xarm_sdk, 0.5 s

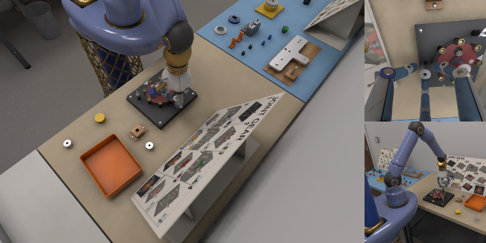R 457 -123 928, -1 -1 -100, -83 56 0, 35, tips 0 -26 146, 22 12 146, -22 12 146. Base. Camera 736 -418 1517, -30 36 -88, 73 68 3
arm.set_servo_cartesian([457.5, -122.5, 928.1, 179.9, -0.7, -124.2])
arm.set_gripper_position(210)
arm.move_thumb(0.0, -26.0, 146.4)
arm.move_index(22.1, 12.3, 146.2)
arm.move_middle(-22.0, 12.5, 146.4)
base.move(0.0, 0.0, 0.0)

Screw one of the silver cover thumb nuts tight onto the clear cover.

arm.set_servo_cartesian([457.8, -122.7, 927.4, 179.8, -0.8, -126.1])
arm.set_gripper_position(157)
arm.move_thumb(0.0, -22.0, 146.4)
arm.move_index(18.1, 10.4, 146.2)
arm.move_middle(-18.0, 10.5, 146.4)
base.move(0.0, 0.1, 0.0)
